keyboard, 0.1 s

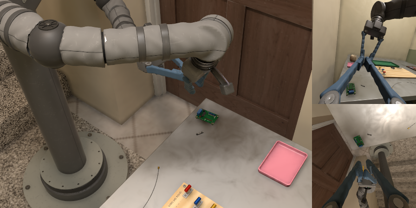R 47 751 778, -12 91 39, -75 17 -64, 15. L 22 753 824, 63 -17 -75, -77 0 -64, 1. Camera 917, -5 72 69, 100 7 0

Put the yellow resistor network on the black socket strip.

L> a2 r2 s2 i1 l2 x1
